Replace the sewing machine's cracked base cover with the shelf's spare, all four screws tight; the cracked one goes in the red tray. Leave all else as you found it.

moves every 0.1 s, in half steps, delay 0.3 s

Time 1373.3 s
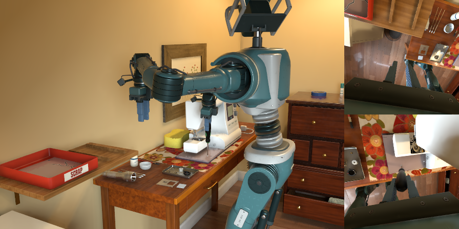C512 R541609680501596526556478580025e573533729 L470573573500600501547500588024e494531503

R502506502501608530500e510522503
R502504502499608530500
R502504502499608530500
R502506502499608530500
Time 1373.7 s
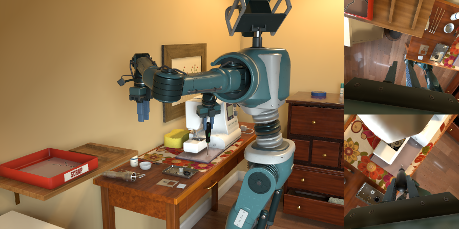C512 R541609680501596527597493524025e575537730 L470573573500600501547500588024e494531503

R502506500501610530500
R502506500501610530500e508522499
R502506500501608528500
R502506500499608528500
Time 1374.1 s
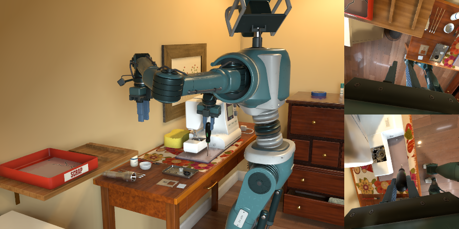C512 R541609680500596526584514448025e577542730 L470573573500600501547500588024e494531503

R502506500501608530500
R502506500501608530500
R500506500499610528500e512522499
R500506502499610528500
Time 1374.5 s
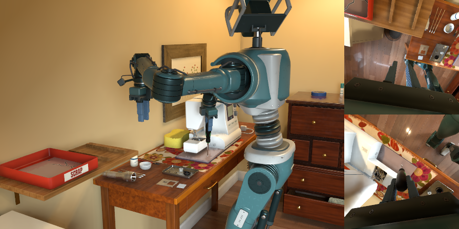C512 R541609680501596526517526405025e579547730 L470573573500600501547500588024e494531503

R500506500501608528500
R500506500501608528500
R500506502501610528500
R500506502501610530500e512524497
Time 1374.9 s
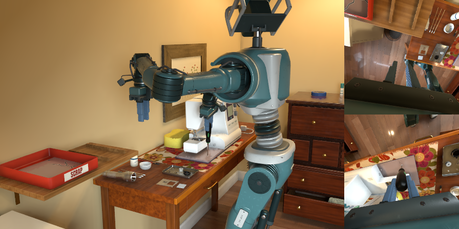C512 R541609680500596526431519430025e581554729 L470573573500600501547500588024e494531503

R500504502500602526500
R500500502499564516500
R500498502500518504500
R502498502499462488500
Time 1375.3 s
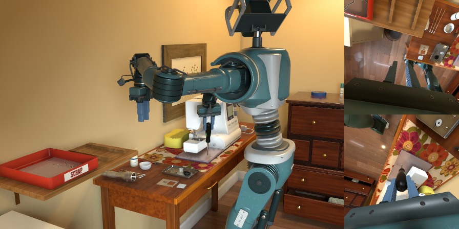C512 R541609680500596526400500502025e582559728 L470573573500600501547500588024e494531503

R502498500500416476500e489464511
R502498500499398472500e483450512
R502498502499396470500
R502498502499394470500
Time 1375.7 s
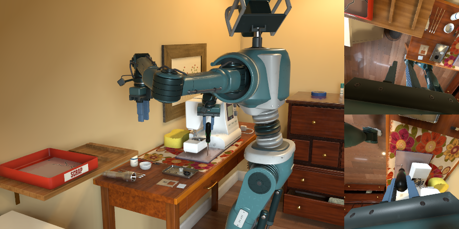C512 R541609680501597526400501498025e582556728 L470573573500600501547500588024e494531503

R500500502497394472500
R500500500497394472500e494472505
R500500500499394472500
R500500502499394472500
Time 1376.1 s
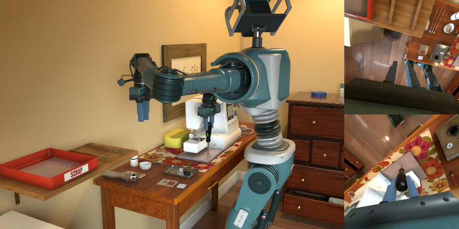C512 R542609680501596526434520428025e580550730 L470573573500600501547500588024e494531503

R500498502497394470500
R500498502497394470500
R498500502499394472500e492472503
R498500500499394472500
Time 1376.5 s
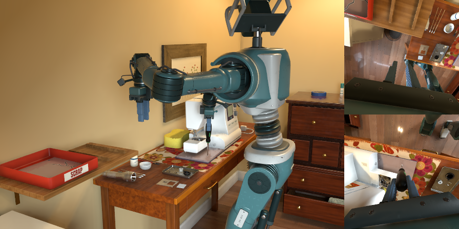C512 R542609680501597526500526403025e578545730 L470573573500600501547500588024e494531503

R498498500499394470500
R498498500499394470500
R498500500497394472500
R498500500497394472500
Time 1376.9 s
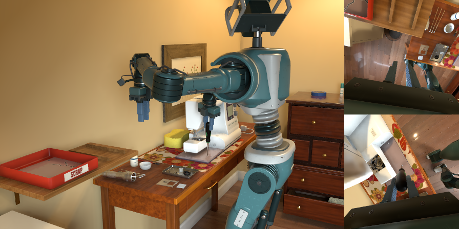C512 R541609680501597526580515442025e576539730 L470573573500600501547500588024e494531503

R498500500499394472500
R498498498499394472500
R498498498499394470500
R500500498499394470500
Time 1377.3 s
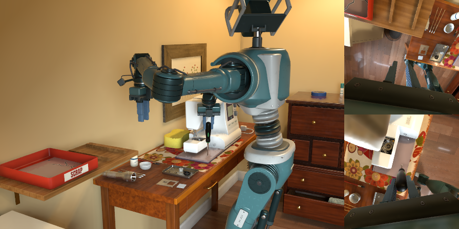C512 R541609681501597526598495518025e575535730 L470573573500600501547500588024e494531503

R498500498499394470500
R500500498499394472500
R500500500499394472500
R500500498499394470500
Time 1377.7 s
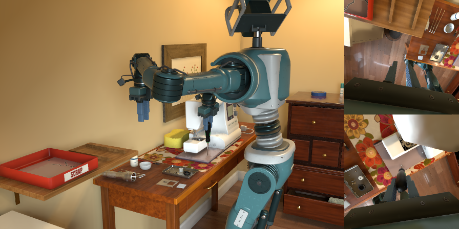C512 R541609680501597526561479576025e573532729 L470573573500600501547500588024e494531503

R500500498499394470500e487474493
R500500498497394470500
R500500498500402474500
R500504500501440484500
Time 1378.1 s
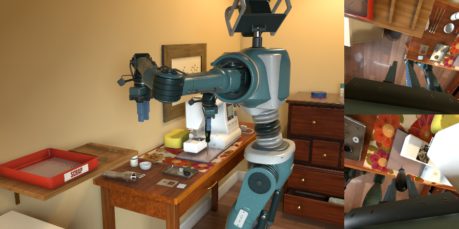C512 R541609680501597526473475593025e570527728 L470573573500600501547500588024e494531503

R500506502499478494500
hold
R500504502
hold
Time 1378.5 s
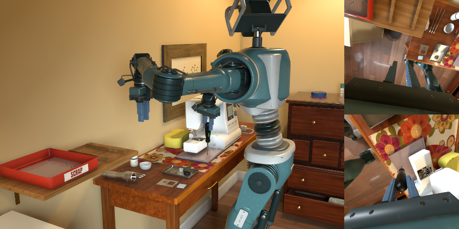C512 R541609680501597526424484563025e569524727 L470573573500600501547500588024e494531503

hold
R500504502501546512500
R500504502500590524500
R502504502501606530500
R502504502501608530500e511518507
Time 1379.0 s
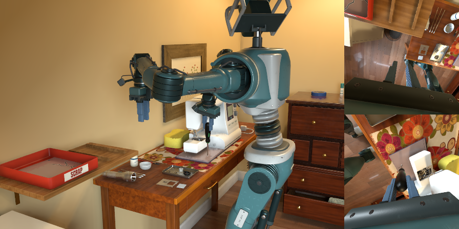C512 R540609680501597526432482571025e569525727 L470573573500600501547500588024e494531503

R500504504501608530500
R500504504501608528500
R502504504501608530500
R502504504501608530500
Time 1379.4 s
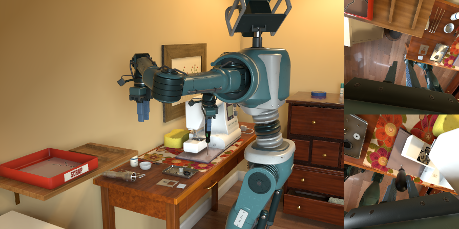C512 R541609680501596526497474596025e571528728 L470573573500600501547500588024e494531503

R502504504501608530500
R502504502501608528500
R502504502501608530500e510520503
R502504502501608530500
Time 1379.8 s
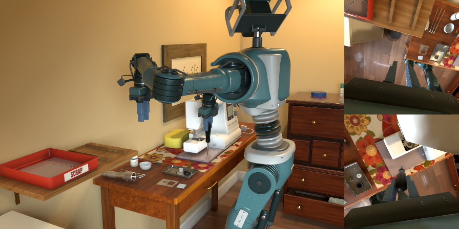C512 R541609680501596526572481567025e573533729 L470573573500600501547500588024e494531503

R502504502501610530500
R502504502501610530500
R502506502499608530500
R502506502501608530500e512522503
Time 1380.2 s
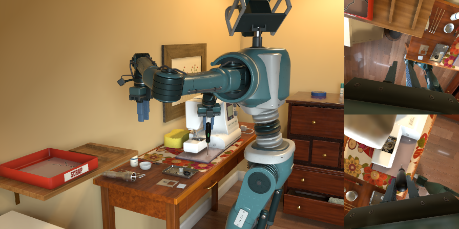C512 R541609680501596527599504484025e576540730 L470573573500600501547500588024e494531503

R502506500501608530500
R502506500501608528500
R502506500501608530500
R502506500501608530500e510524499
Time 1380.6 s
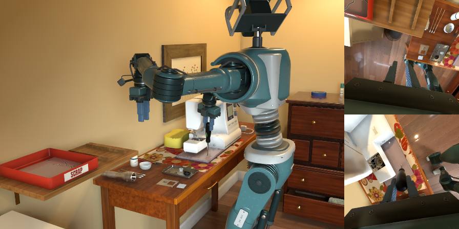C512 R541609680501596526563520425025e577543730 L470573573500600501547500588024e494531503

R500506500499608530500
R500506500499608528500
R500506500501608528500
R500506500501608530500
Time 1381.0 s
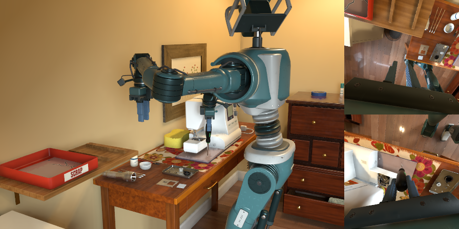C512 R542609680500596527486526405025e579549730 L470573573500600501547500588024e494531503

R500506502501608530500e512522497
R500506502499608528500
R498506502499610528500
R500504502500602526500
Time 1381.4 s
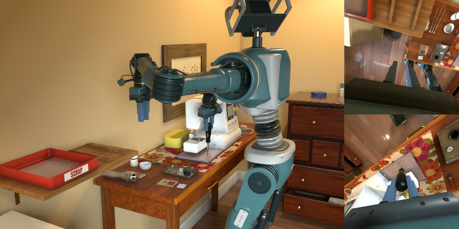C512 R541609680500596527412513454025e581555728 L470573573500600501547499588024e494531503

R500500500499564516500
R502498502500518504500
R502498500499462488500
R502498500500416476500e487460513
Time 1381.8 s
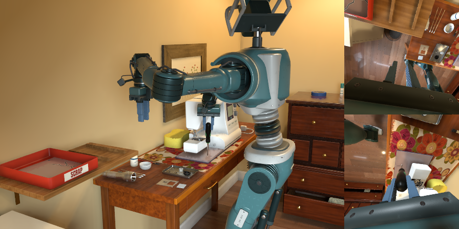C512 R541609680500597526402495519025e583560727 L470573573500600501547500588024e494531503

R502498502499398472500e483446514
R502498502499396470500
R502498500499394470500
R500500500497394472500
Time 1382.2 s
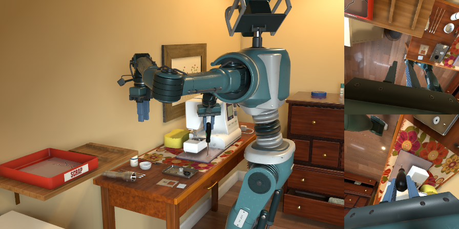C512 R541609680500597526405509469025e581554729 L470573573500600501547500588024e494531503

R500500502497394472500e494470505
R500498502499394472500
R500498502499394472500
R500500502497394470500
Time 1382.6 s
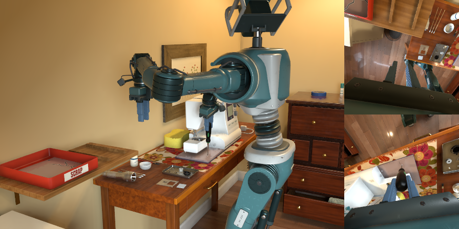C512 R542609680501597526460524412025e579548730 L470573573500600501547500588024e494531503

R500500502499394470500
R498498502499394472500
R498498502499394472500e490472499
R498500500499394470500
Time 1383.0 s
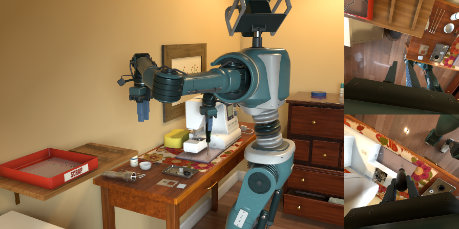C512 R542609680501597526540523411025e578543730 L470573573500600501547500588024e494531503

R498500500499394470500
R498500500497394470500
R498498500497394472500
R498498498499394472500
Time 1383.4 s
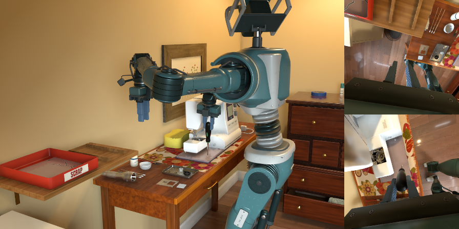C512 R541609681501596526595508469025e575538730 L470573573500600501547500588024e494531503

R498500498499394472500
R498500498499394470500
R500500500499394470500
R500500498499394472500
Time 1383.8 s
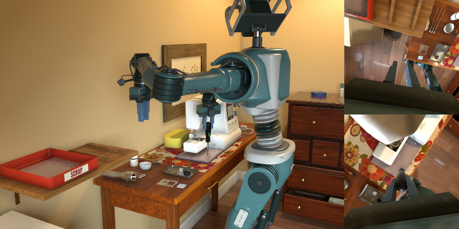C512 R541609680500597526588487546025e574534729 L470573573500600501547500588024e494531503

R500500498497394472500
R498500498499394470500
R498500498499394470500
R500500498499394470500
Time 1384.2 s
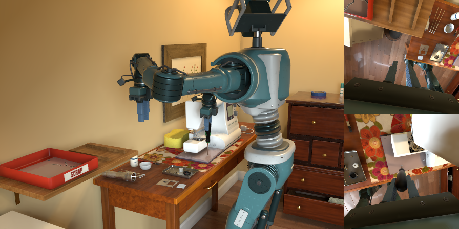C512 R541609680500597526524475594025e572530729 L470573573500600501547500588024e494531503

R502500498499394472500e489476493
R502500500500402474500
R500502500499438484500
R500506502499478494500
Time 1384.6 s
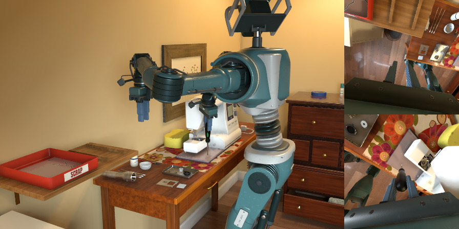C512 R541609680501597526445479581025e570526727 L470573573500600500547500588024e494531503

hold
hold
R500504502501546512500
R500504502500590524500
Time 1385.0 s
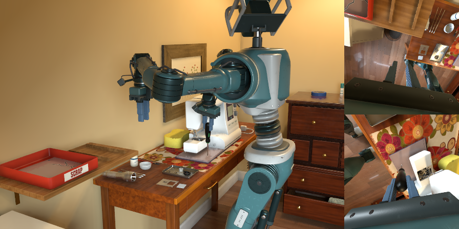C512 R541609680501597526423484562025e569524727 L470573573500600501547500588024e494531503

R500504502501606530500
R500504502501608530500e509520505
R500504502501608530500
R500504504501608530500
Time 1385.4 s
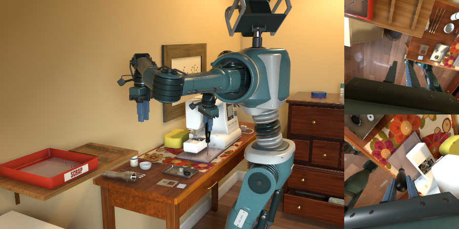C512 R541609680501597526467475591025e570528728 L470573573500600501547500588024e494531503

R502504504501608530500
R502504504499608530500
R502504504501608530500
R502504502501610528500e511520505
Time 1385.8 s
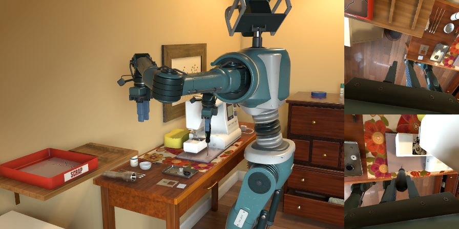C512 R541609680501596527538475589025e572531728 L470573573500600501547500588024e494531503

R502504502501610530500
R502506502501608530500
R502506502501608530500
R502504502499608530500
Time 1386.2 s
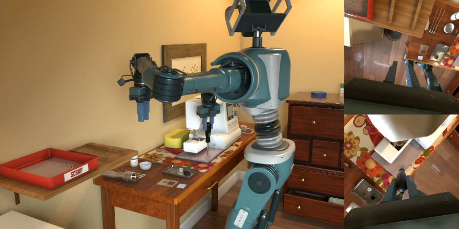C512 R541609680501596526594490533025e574536730 L470573573500600501547500588024e494531503

R502504502499608530500e516522505
R502506500501608530500
R502506500501608530500
R502506500501608530500
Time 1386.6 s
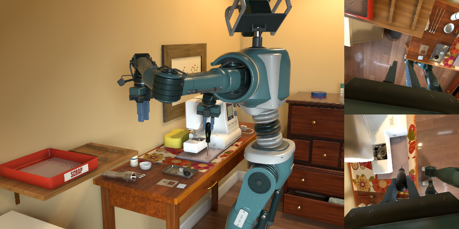C512 R541609681501597526584514447025e577542730 L470573573500600501547500588024e494531503

R502506500499610530500e512524499
R500506500499610530500
R500506500501608528500
R500506500501608528500
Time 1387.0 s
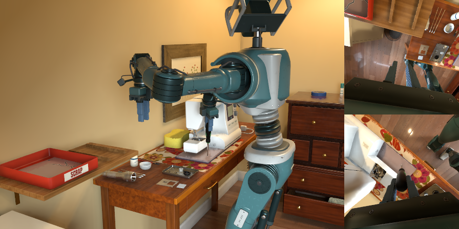C512 R542609680500596526517526405025e579547730 L470573573500600501547500588024e494531503

R500506500501608530500e510524497
R500506500501608530500
R500506500501610530500
R500506502501610530500
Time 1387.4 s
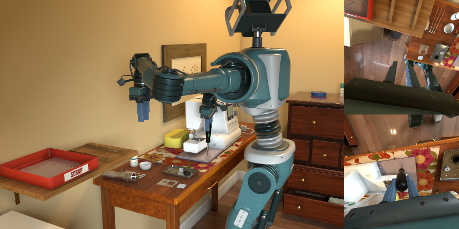C512 R541609680501596527439521424025e580553729 L470573573500600501547500588024e494531503

R500504502499608528500e514524495
R500504502498600526500
R500502502499564516500
R500498500500518504500
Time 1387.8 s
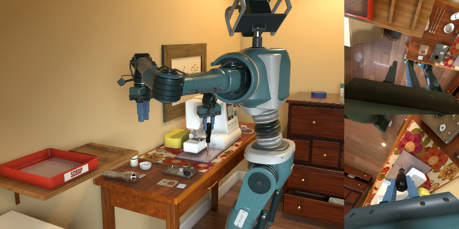C512 R541609680500596526400502492025e582558728 L470573573500600501547500588024e494531503

R502498500499462488500
R502498500500418478500e489462513
R502498502499398472500e483446514
R502498502499396470500
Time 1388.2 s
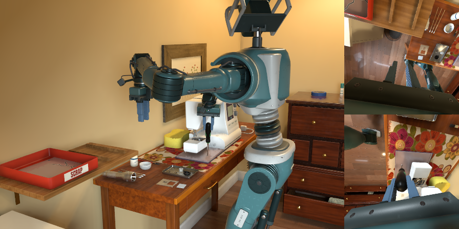C512 R541609680501597526400499506025e582559727 L470573573500600501547500588024e494531503

R500498502499396470500
R500500500497394472500
R500500500497394472500
R502498502499394472500e492472503
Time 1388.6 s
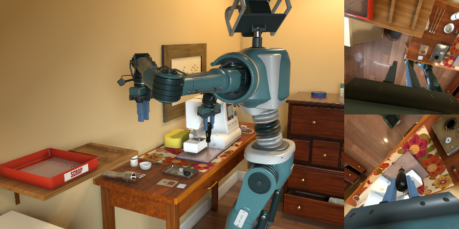C512 R541609680501597526419516443025e580552729 L470573573500600501547500588024e494531503

R500498502499394472500
R498498502499394470500
R500500502499394470500
R500500500497394472500
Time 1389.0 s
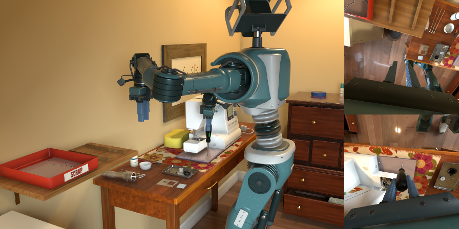C512 R542609680501597526489526404025e579547730 L470573573500600501547500588024e494531503

R498498500497394472500e494472503
R498498502499394470500
R498500500499394470500
R498500500497394470500
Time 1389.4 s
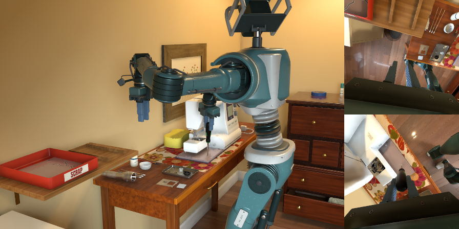C512 R541609680500597526573517434025e577541730 L470573573500600500547500588024e494531503

R498500500497394472500
R498500500499394472500
R498500498499394472500
R498500498499394470500
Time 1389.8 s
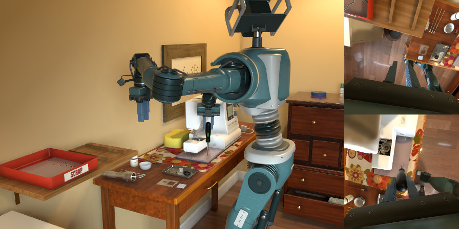C512 R541609681501597526600497508025e575536730 L470573573500600501547500588024e494531503

R498500498499394470500
R498498498497394472500
R500498498497394472500
R500500498499394472500
